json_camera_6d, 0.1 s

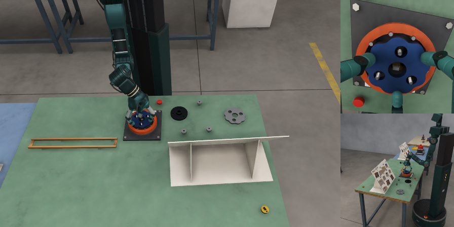R -135 17 1278, 4 64 77, -94 -25 25, 76, tips 0 -44 152, 41 24 153, -41 24 152. Base. Camera 1859, -4 -64 -77
{"arm": {"position": [-0.135, 0.017, 1.278], "rotation": [-0.350, 0.731, -0.586, -0.936, -0.249, 0.248], "gripper": 0.076, "thumb": [0.000, -0.044, 0.152], "index": [0.041, 0.024, 0.153], "middle": [-0.041, 0.024, 0.152]}, "base": [0.000, 0.000, 0.000]}

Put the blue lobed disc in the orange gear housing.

{"arm": {"position": [-0.136, 0.017, 1.279], "rotation": [-0.358, 0.728, -0.584, -0.933, -0.256, 0.253], "gripper": 0.061, "thumb": [0.000, -0.020, 0.145], "index": [0.007, 0.004, 0.140], "middle": [-0.007, 0.004, 0.140]}, "base": [0.000, 0.000, -0.001]}
